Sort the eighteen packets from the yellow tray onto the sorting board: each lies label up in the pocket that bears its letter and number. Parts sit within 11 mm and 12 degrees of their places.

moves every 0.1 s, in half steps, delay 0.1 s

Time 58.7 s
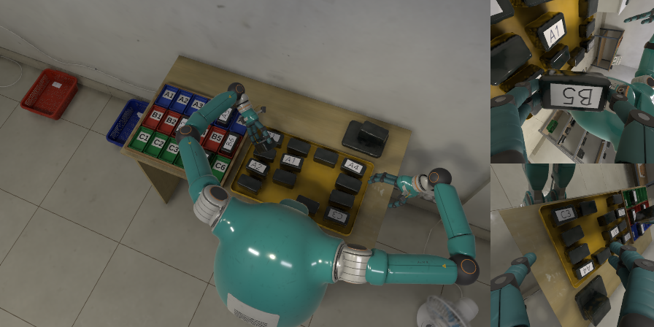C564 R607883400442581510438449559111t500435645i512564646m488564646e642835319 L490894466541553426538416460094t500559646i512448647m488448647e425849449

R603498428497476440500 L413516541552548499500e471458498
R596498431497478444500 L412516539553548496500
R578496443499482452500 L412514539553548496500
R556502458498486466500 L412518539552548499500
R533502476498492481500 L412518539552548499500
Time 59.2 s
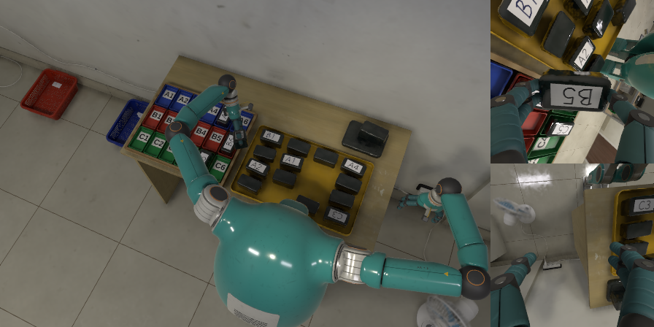C564 R634883380491600501411491544111t500435645i512564646m488564646e637813306 L465899478512585449506448415094t500559646i512448647m488448647e416839447

R516500491500496491500 L414516538551546497500
L421516533547542497500
L428514530542538497500
L446510522532530499500
L465506515522520499500
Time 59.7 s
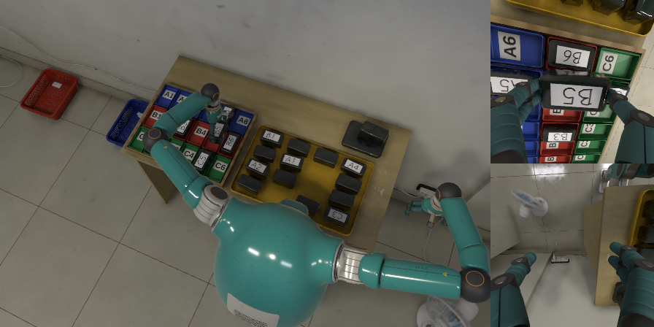C564 R639884377500600501408500540111t500435645i512564646m488564646e635807304 L442904488500600490466491406094t500559646i512448647m488448647e398831436

L484504507
L495502502502502499500
L500500500
hold
hold
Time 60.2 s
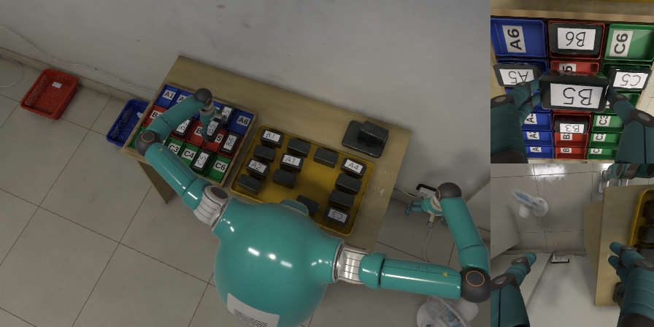C564 R639884377500600501409500540111t500435645i512564646m488564646e635807304 L437905491500600500457500410094t500559646i512448647m488448647e395829432

hold
L499514498500498500500
L497532497500496500500
L497552497
L498562501500498500500
L500554500
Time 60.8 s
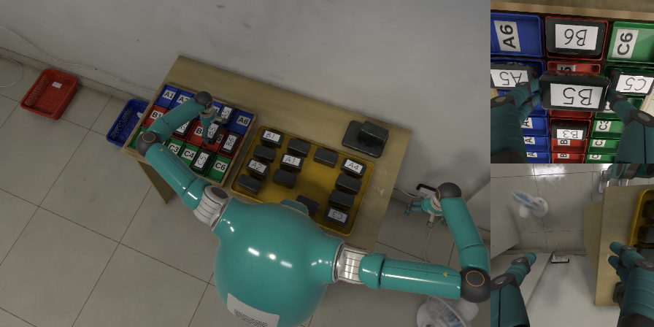C564 R639884377500600501409500540111t500435645i512564646m488564646e635807304 L436911490500600500459500409094t500559646i512448647m488448647e395831432

L500534500
L500518500
hold
hold
hold
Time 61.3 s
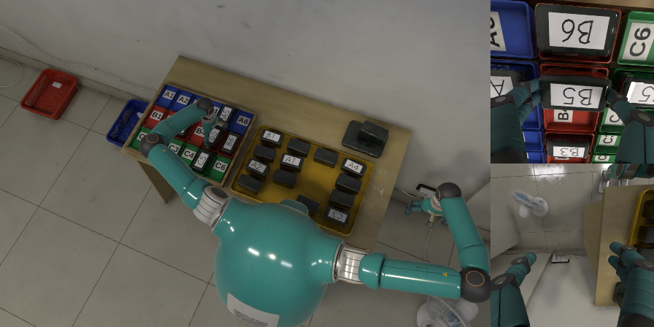C564 R639884377500600501409500540111t500435645i512564646m488564646e635807304 L436920490500600500460500409094t500559646i512448647m488448647e396836433

hold
L500500500
L500504500
L500510500
L500512500
L500510500
L500510500
L500512500
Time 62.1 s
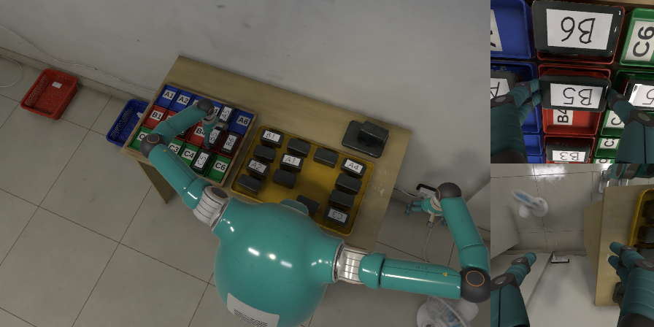C564 R639884377500600501409500540111t500435645i512564646m488564646e635807304 L436922490500600500460500409094t500559646i512448647m488448647e396837434

L500512500
L500500500
Lt500485501i500510500m500511500
hold
hold
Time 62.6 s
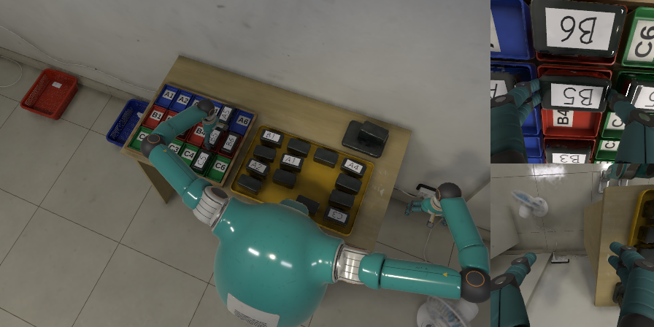C564 R639884377500600501409500540111t500435645i512564646m488564646e635808304 L436923490500600500459500409094t500560645i512448647m488448646e397838434

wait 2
L499498498t500489501i500507500m500508500
Lt500497500i500502500m500502500
Lt500501500i500499500m500499500
L500496500t500502500i500498500m500498500
L500480500t500503500i500497500m500497500
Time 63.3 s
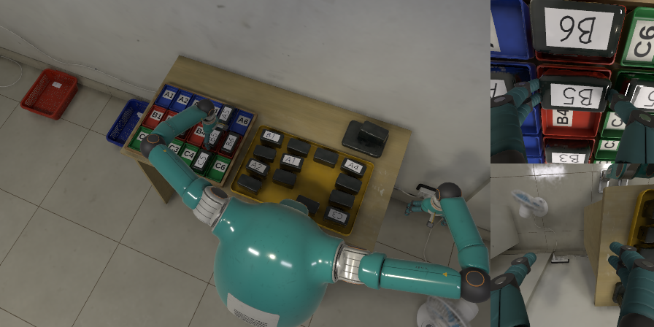C564 R639884377500600501409500540111t500435645i512564646m488564646e635807304 L436923490500600500460500409097t500561645i512447647m488447646e396837434

L504460500t500504500i500495500m500495500
L520442496502494499500t500506500i500491500m500491500
L538436487500488500500t500503500
L569458478499480498500t500500501
L597484472500472496500t500498500m500498500
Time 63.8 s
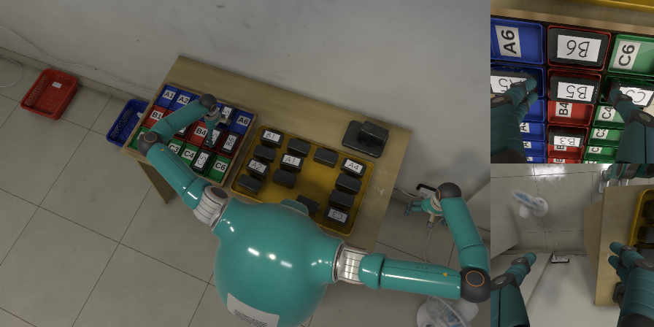C564 R639883377500600501409500540111t500435645i512564646m488564646e635807304 L443910488500600501466501406112t500567645i512438647m488438646e396832433

L616498466500466496500i500499500
L625500462500464496500
L627502461502464495500
L628502463502462495500
L630502462500462496500
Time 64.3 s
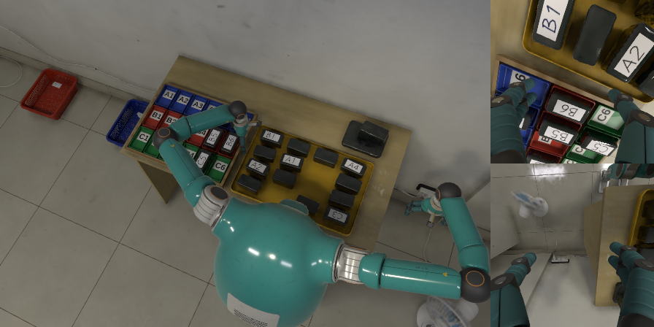C564 R639884377500600501409500540111t500435645i512564646m488564646e635808304 L476910479505600503498503400111t500564645i512437647m488437646e407840442

L628504463500464496500
L628504463502464495500
L627502461502462495500
L627502461502462495500
L628502463502462495500
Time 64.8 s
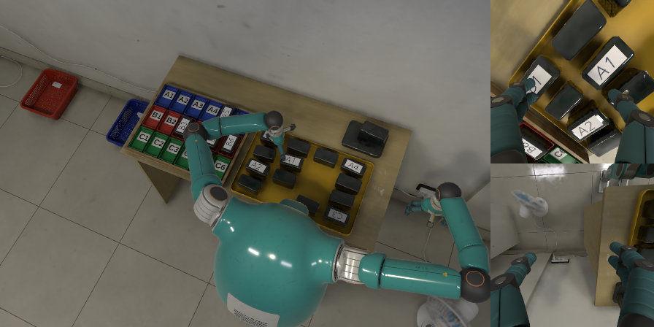C564 R639884377500600501409500540111t500435645i512564646m488564646e635808304 L512911469507599507533504406111t500565645i512437647m488437646e432851451

L629502465502462495500
L630502462501462493500
L630502462501462493500
L630502462502462495500
L630502462502464495500
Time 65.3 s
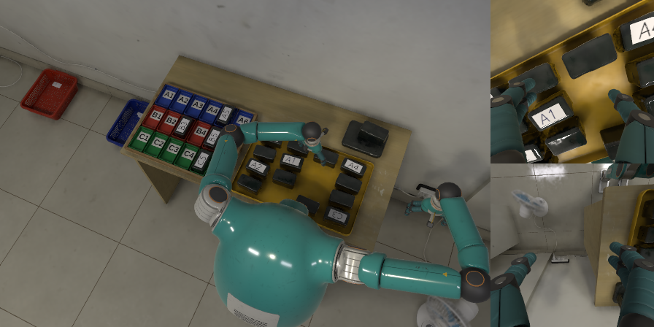C564 R639884377500600501409500540111t500435645i512564646m488564646e635808304 L549912459509599511564503424111t500565645i512437647m488437646e465856452

L628502463504464494500
L624502464504464494500
L616502466502468495500
L593502472502474495500
L568500481502482495500
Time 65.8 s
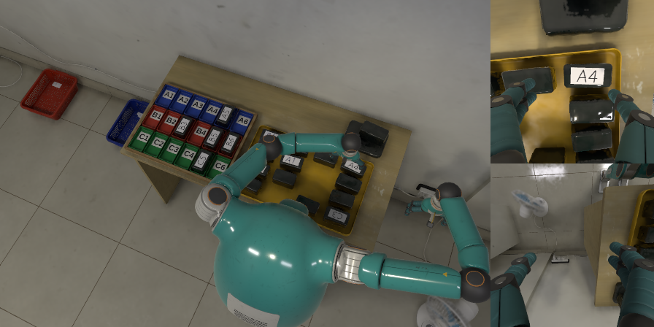C564 R639884377500600501409500540111t500435645i512564646m488564646e635808304 L582912449508598516586502448111t500565645i512437647m488437646e500854437

L536500493501490497500
L514500498
hold
hold
hold
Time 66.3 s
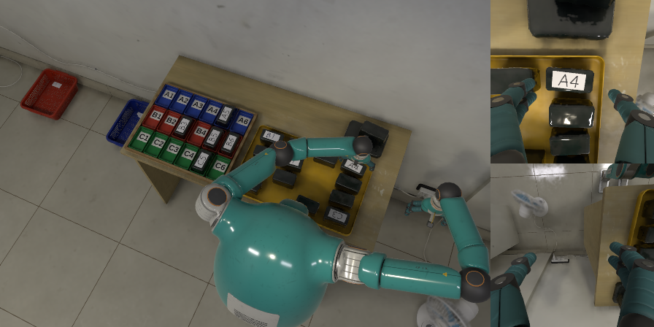C564 R639884377500600501409500540111t500435645i512564646m488564646e635807304 L589912447508598518589501454111t500565645i512437647m488437646e510851429

hold
hold
L496514502499500498500
L495530504499502498500
L497550508
L504562509
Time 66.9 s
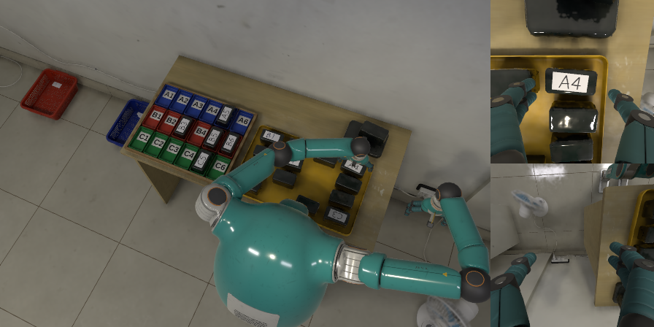C564 R639884377500600501409500540111t500435645i512564646m488564646e635807304 L588917448509598517589500453111t500565645i512437647m488437646e509853430

L506556508
L505536506502502499500
L502518505
hold
hold
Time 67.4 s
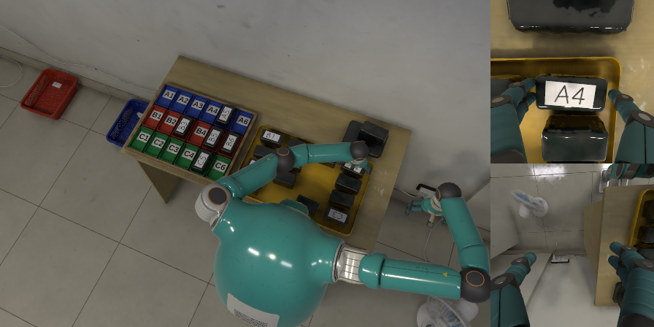C564 R639884377500600501409500540111t500435645i512564646m488564646e635807304 L589928450509598518588500453111t500565645i512437647m488437646e512857425

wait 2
L500502500t500491500i500508500m500509500
Lt500488500i500511500m500513500
L499502498t500489500i500511500m500512500
Lt500501501i500499500m500501501
Lt500497502i500502501m500503501
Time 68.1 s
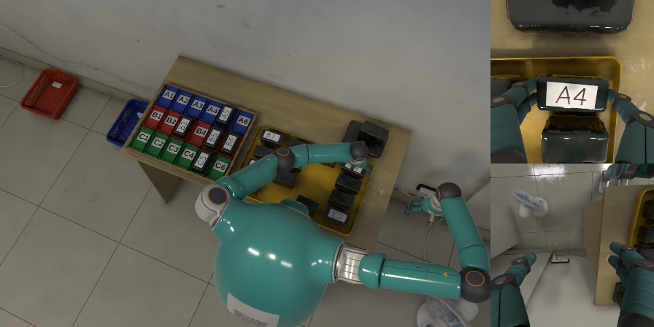C564 R639884377500600501409500540111t500435645i512564646m488564646e635807304 L589928450510598518588500453099t500560645i512443647m488443646e512857425

Lt500490502i500506501m500507501
Lt500486502i500510501m500511501
L500498500m500510501
L498482501t500485501i500512501m500512501
L498458501
L495420502500498500500e486476528
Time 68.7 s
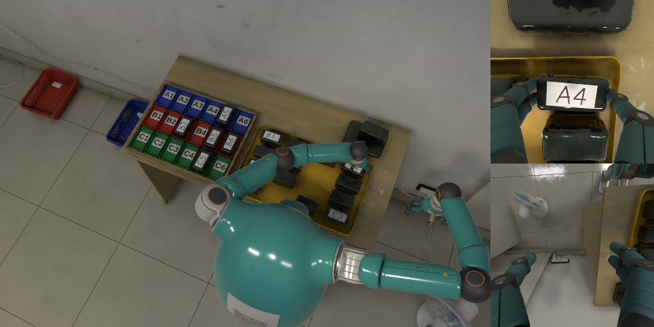C564 R639884377500600501409500540111t500435645i512564646m488564646e635807304 L589926450510598518588500453098t500559646i512443647m488444647e511857426

L484390507500496500500m500513501
L461380520500488500500
L435390531498480501500
L409424543498474501500
L390458553498468501500
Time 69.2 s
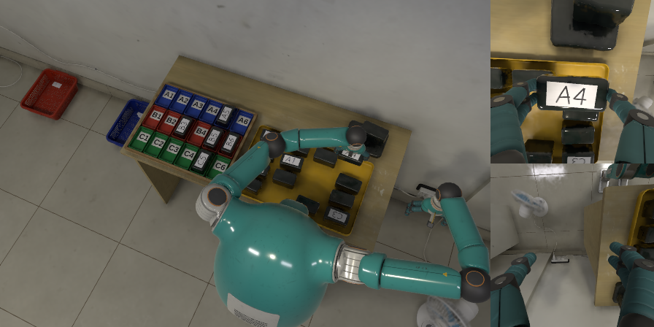C564 R639884377500600501409500540111t500435645i512564646m488564646e635807304 L583902453509598519591499459098t500559646i512443647m488444647e502847439

L380486560498464501500e403518548
L378498561499464503500
L377504559499464503500
L379504558498462501500e396492531
L379504558500462500500
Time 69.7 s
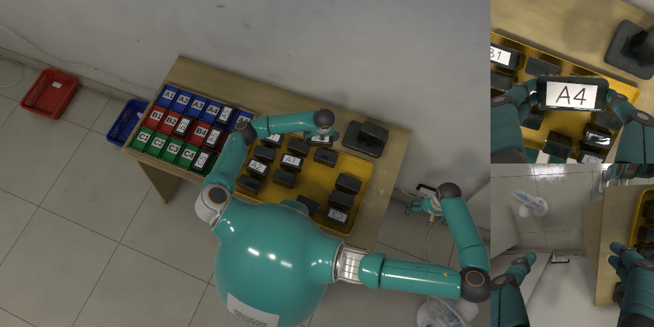C564 R639884377500600501409500540111t500435645i512564646m488564646e635807304 L548893469502598520600499493098t500559646i512443647m488444647e474850451

L380502560500464500500
L380504560498464501500
L382502559499464503500
L380502560499464503500
L380502560500464500500
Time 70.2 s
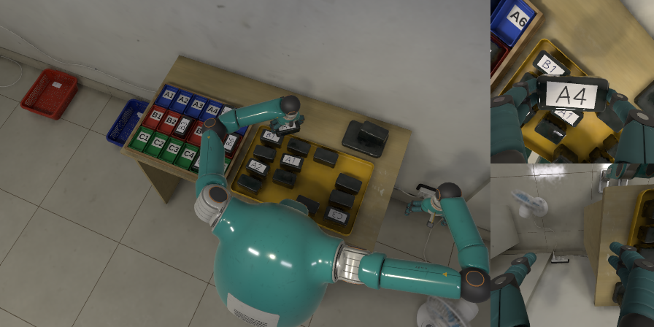C564 R639884377500600501409500540111t500435645i512564646m488564646e635807304 L515894485495598519596499528098t500559646i512443647m488444647e447848455

L382502559500464500500
L381502562500462500500
L383502561500464500500
L382502559501464502500
L380502560501464502500
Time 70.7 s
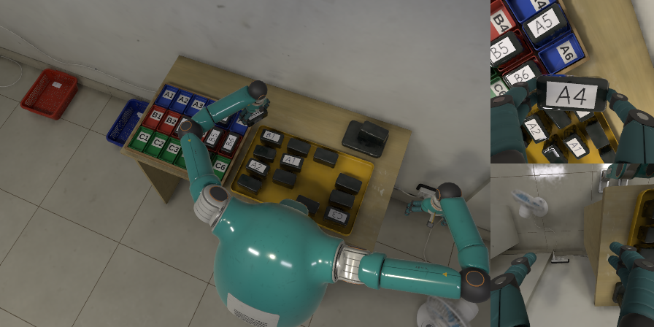C564 R639884377500600501409500540111t500435645i512564646m488564646e635807304 L481895502489598516581499559098t500559646i512443647m488444647e426845451

L381502562500464500500
L379502563500462500500
L383504561500464500500
L391508555500468500500
L409518547503472501500
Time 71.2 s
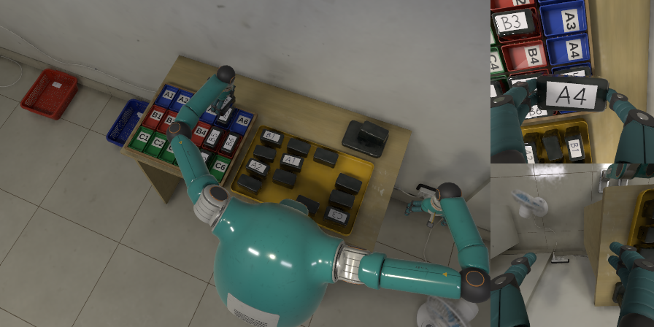C564 R639884377500600501409500540111t500435645i512564646m488564646e635807304 L447896518484598511555500583098t500559646i512443647m488444647e418841448

L435544536503480501500
L462564523501488502500
L483552512501494502500
L497526503
L500508500
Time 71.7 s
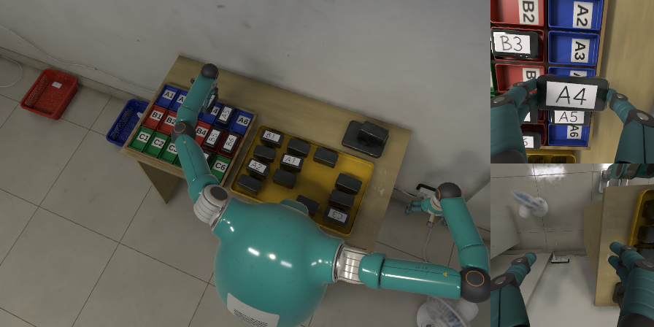C564 R639884377500600501409500540111t500435645i512564646m488564646e635807304 L431907526482598508540500591098t500559646i512443647m488444647e422845449

hold
hold
hold
hold
L501514497
L500532496502502499500
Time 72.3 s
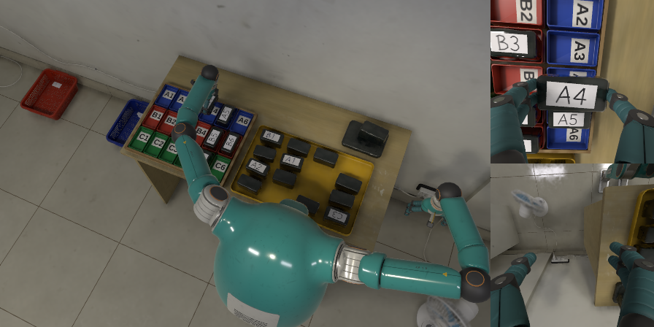C564 R639884377500600501409500540111t500435645i512564646m488564646e635807304 L431908526481598509540500591098t500559646i512443647m488444647e422845449

L501554497
L502564499
L502558499
L500538500
L500520500
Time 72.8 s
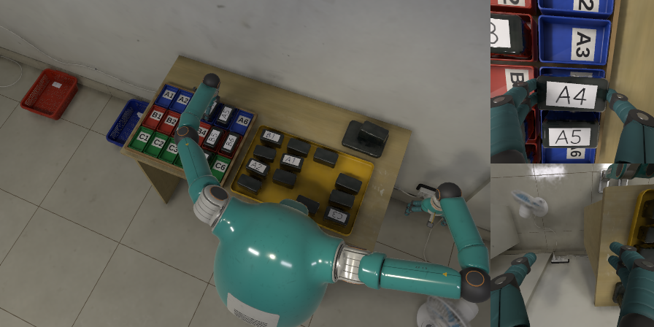C564 R639884377500600501409500540111t500435645i512564646m488564646e635807304 L431922525482598509541499591098t500559646i512443647m488444647e424852449

L500508500
hold
hold
Lt500493501i500506501m500507501
Lt500499500i500500501m500500501
Lt500501500i500498500m500498500
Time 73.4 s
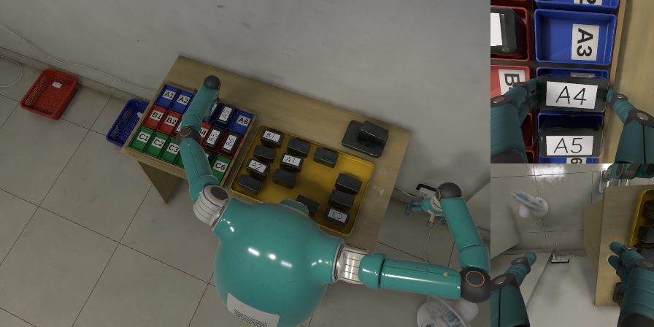C564 R639884377500600501409500540111t500435645i512564646m488564646e635808304 L431924525482598509541499591098t500559646i512443647m488444647e425853449

L500498500t500503500i500497500m500497500
L500482500t500504500i500497500m500496500
L503462497t500504500i500495500m500494500
L518452481499506498500m500496500e469488490
L534458463497512499500
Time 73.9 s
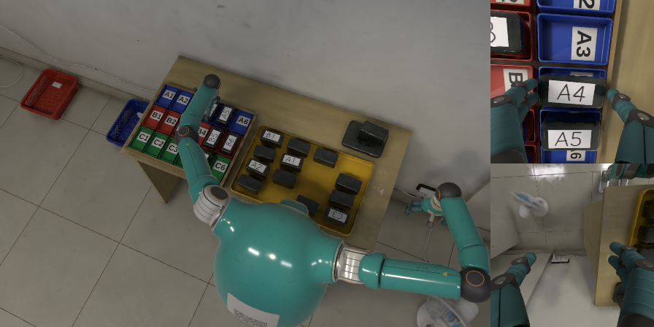C564 R639884377500600501409500540111t500435645i512564646m488564646e635807304 L431920525482598510541499591108t500564646i512439647m488439647e423851448

L557474442497520499500
L575490423496526500500
L589500410495530498500
L596500405495532498500
L596500405495532498500
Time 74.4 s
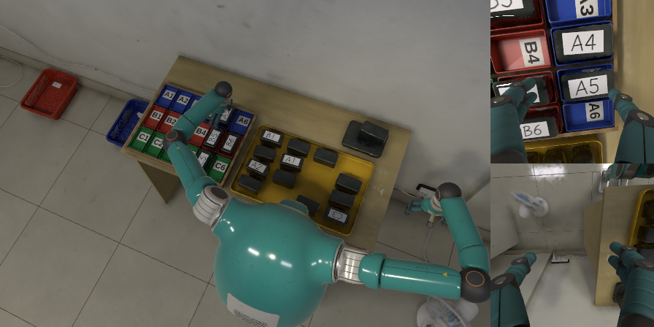C564 R639884377500600501409500540111t500435645i512564646m488564646e635808304 L448914508485598511559500581111t500565646i512437647m488437647e412850443

L596500405493532499500
L597498404493534499500
L597498404495534498500
L596500405495532498500
L596500405495532498500
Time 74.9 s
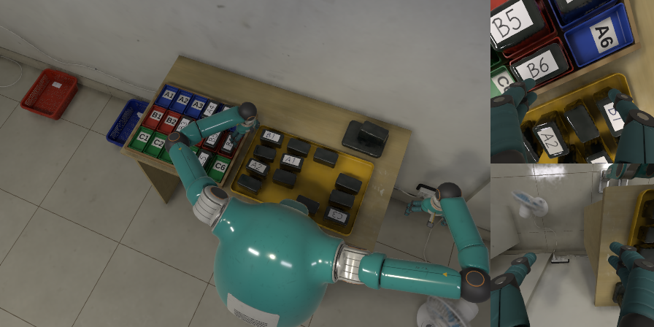C564 R639884377500600501409500540111t500435645i512564646m488564646e635808304 L475914482489599511581503559111t500565646i512437647m488437647e415853444

L596498407495532498500
L596498407493532499500
L595498407493532499500
L596498407495534498500e585508519
L595498407495532498500e593500518
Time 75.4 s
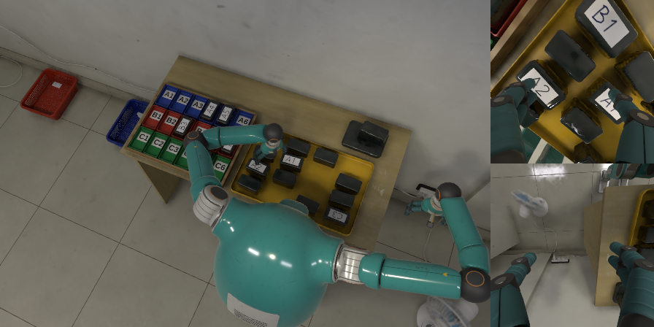C564 R639884377500600501409500540111t500435645i512564646m488564646e635808304 L503913456493599508595504531111t500565646i512437647m488437647e433861448

L594500406495532498500e601490516
L596500405495532498500e608492507
L596498407495532498500
L596498407495532498500
L595500407495532498500
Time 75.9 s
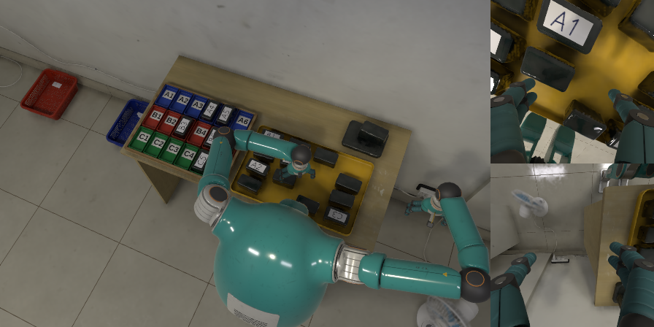C564 R639883377500600501409500540111t500435645i512564646m488564646e635808304 L530913431497600505600503500111t500565646i512437647m488437647e462860451

L595498409495532498500
L594498410495532498500
L588500413495530498500
L581500422497526497500
L562498442497520497500
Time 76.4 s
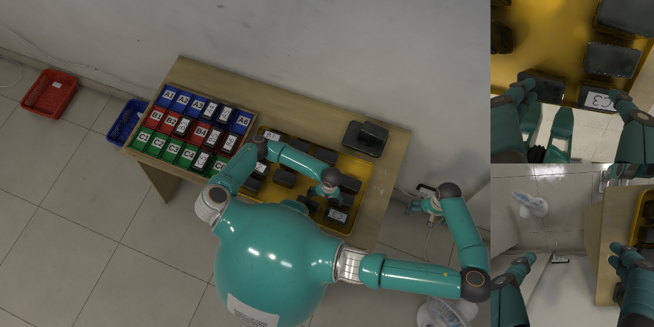C564 R639884377500600501409500540111t500435645i512564646m488564646e635808304 L556913405499600501595502470111t500565646i512437647m488437647e492860440

L539498461497514499500
L520500480499508498500
L506500495
hold
hold
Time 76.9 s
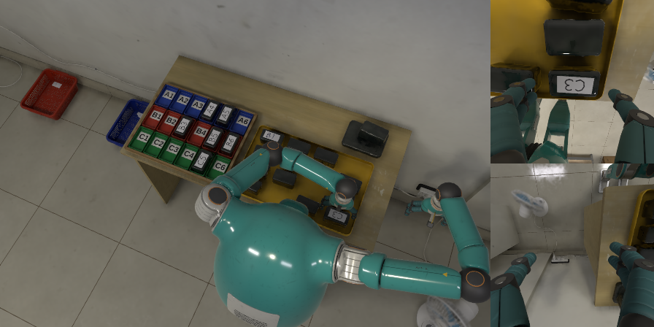C564 R639884377500600501409500540111t500435645i512564646m488564646e635808304 L566913396500600500591500459111t500565646i512437647m488437647e502859433

L500500500
hold
hold
L503510497500498500500
L505524491500496500500
L503542492500496500500
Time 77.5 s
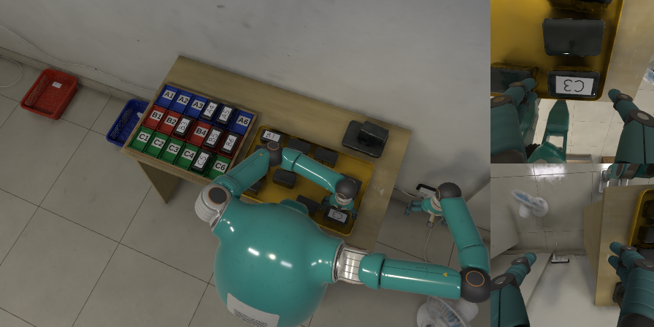C564 R639884377500600501409500540111t500435645i512564646m488564646e635808304 L567914395500600500592500460111t500565646i512437647m488437647e502859433

L503554497500496500500
L502546499e495528489
L500530500500500500500
L500514500
hold
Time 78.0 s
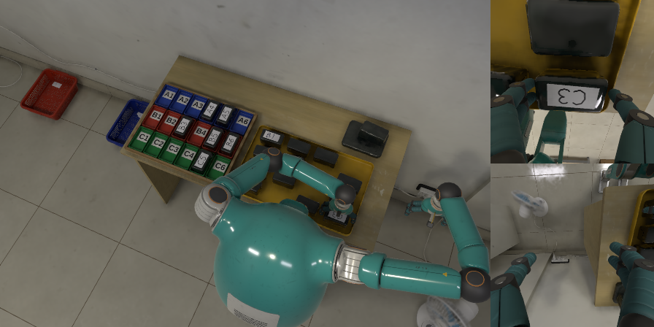C564 R639884377500600501409500540111t500435645i512564646m488564646e635807304 L567925395500600500592500462111t500565646i512437647m488437647e502865430

hold
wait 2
L500488500
L500474500
L500456500
L500442500
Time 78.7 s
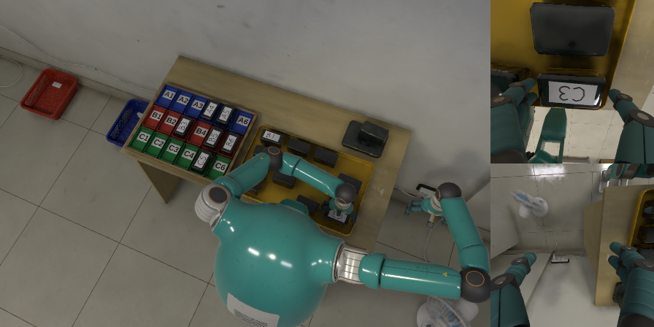C564 R639884377500600501409500540111t500435645i512564646m488564646e635807304 L567921395500600500592500462111t500565646i512437647m488437647e502864431

L498450501
L497468499
L500484500
hold
hold
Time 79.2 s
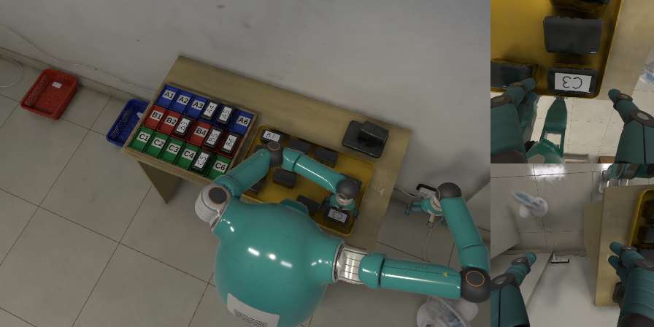C564 R639884377500600501409500540111t500435645i512564646m488564646e635807304 L567912395500600500593500462111t500565646i512437647m488437647e503859433

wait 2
L500512500
L502526499500502500500
L501546497
L502558499
L500550500
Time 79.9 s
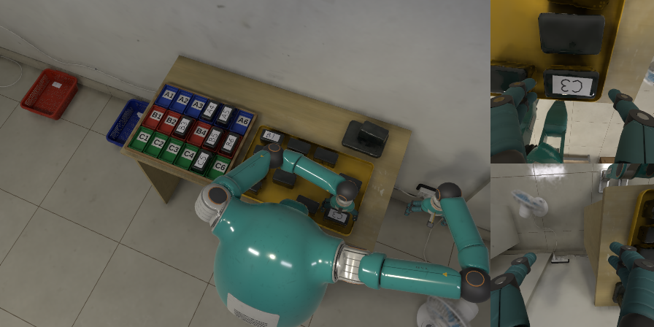C564 R639884377500600501409500540111t500435645i512564646m488564646e635807304 L567917394500600500592500461111t500565646i512437647m488437647e503861432

L500532500
L500514500
hold
hold
hold
hold
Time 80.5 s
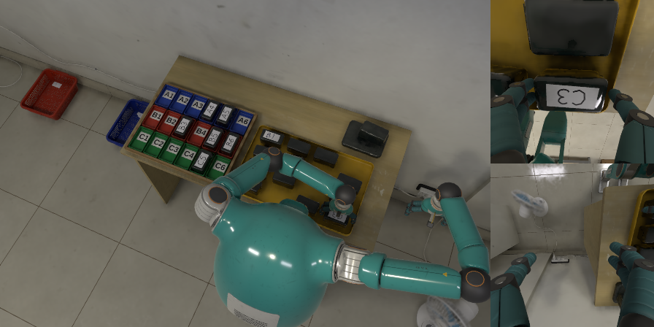C564 R639884377500600501409500540111t500435645i512564646m488564646e635807304 L567925394500600500592500461111t500565646i512437647m488437647e502865430

L500490500
L500476500
L500456500
L500442500e505480506
L498450501
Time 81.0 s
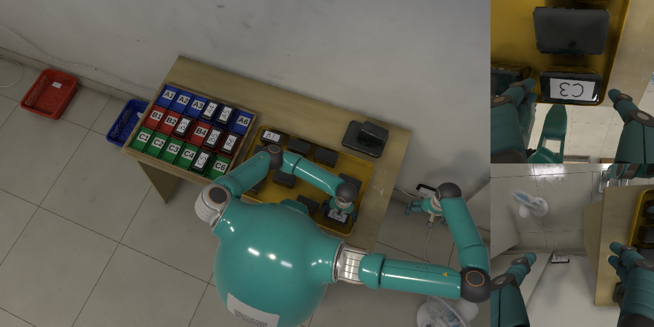C564 R639884377500600501409500540111t500435645i512564646m488564646e635807304 L567918394500600500592500461111t500565646i512437647m488437647e503862431

L498468501
L500484500
hold
hold
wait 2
L500512500
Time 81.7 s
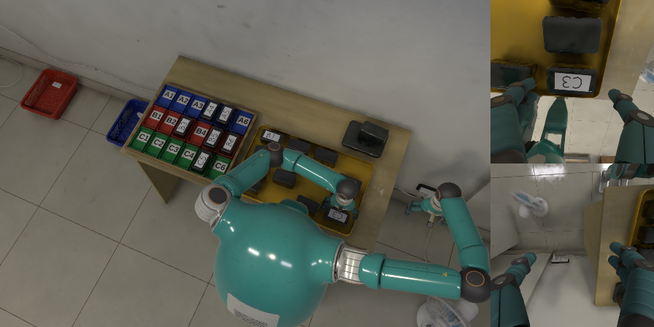C564 R639884377500600501409500540111t500435645i512564646m488564646e635808304 L567912394500600500592500461111t500565646i512437647m488437647e503859432

L500526500
L502544499
L503556501
L500550500
L500532500
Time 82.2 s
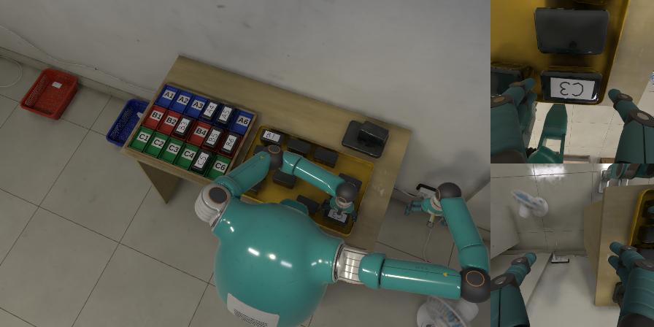C564 R639884377500600501409500540111t500435645i512564646m488564646e635808304 L567921394500600500592500461111t500565646i512437647m488437647e503863431

L500516500
hold
hold
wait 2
L500502500t500491500i500506500m500508500
Lt500488500i500510500m500511500
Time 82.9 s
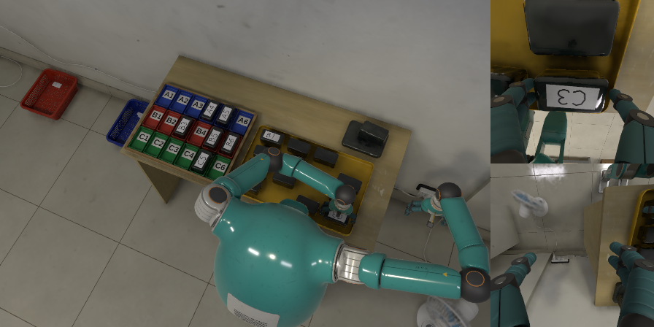C564 R639884377500600501409500540111t500435645i512564646m488564646e635808304 L567925394500600500592500461111t500565646i512437647m488437647e502865430

L500502500i500510500m500511500
Lt500493500i500510500m500498500
Lt500503500i500499500m500501500
Lt500497501i500502500m500506500
Lt500491502i500507501m500511501
L500498500t500488501i500509501
L500482500t500485500i500511500m500512500
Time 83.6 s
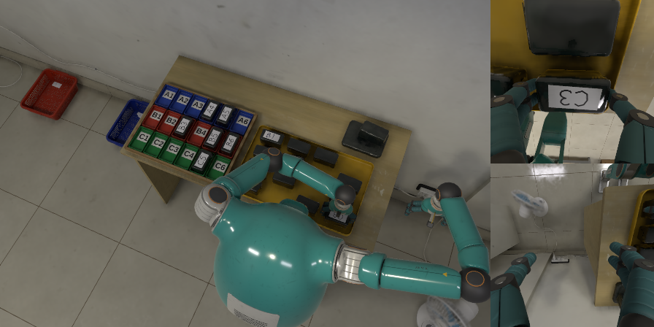C564 R639884377500600501409500540111t500435645i512564646m488564646e635808304 L567926394500600500592500461096t500558646i512444647m488445647e502865430

L498460501
L485430507501506502500i500511500m500513500
L467414515500514500500
L440430527500526500500m500512501e457476546
L412462539501536502500e432472559
